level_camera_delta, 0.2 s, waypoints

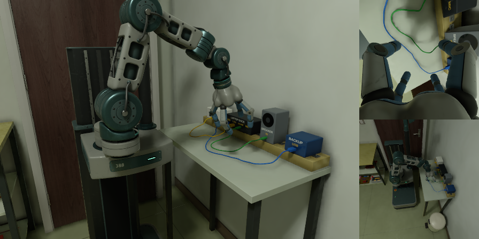R 205 272 874, 32 93 16, 80 -17 -58, 111, tips 0 -69 158, 73 0 158, 0 61 159, -47 0 159. Base. Camera 421, 0 28 96, 100 1 0

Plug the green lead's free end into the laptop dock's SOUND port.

R483491491509495511549t500477499i521500499m500531498r459500500
